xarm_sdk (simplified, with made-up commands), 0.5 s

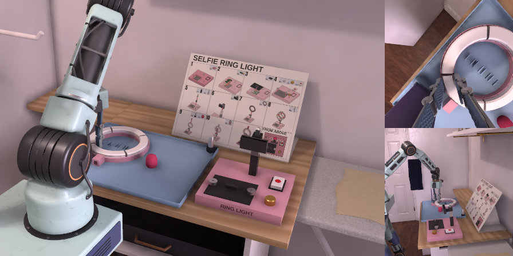R 478 244 44, 1 0 -100, 87 -49 1, 27. Base. Camera -559 -526 754, 82 34 -45, 41 -91 5
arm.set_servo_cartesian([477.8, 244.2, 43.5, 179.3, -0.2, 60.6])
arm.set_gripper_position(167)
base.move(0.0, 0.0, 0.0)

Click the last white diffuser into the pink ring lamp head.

arm.set_servo_cartesian([477.8, 244.2, 42.5, 179.5, -0.2, 60.6])
arm.set_gripper_position(0)
base.move(0.1, 0.0, 0.0)
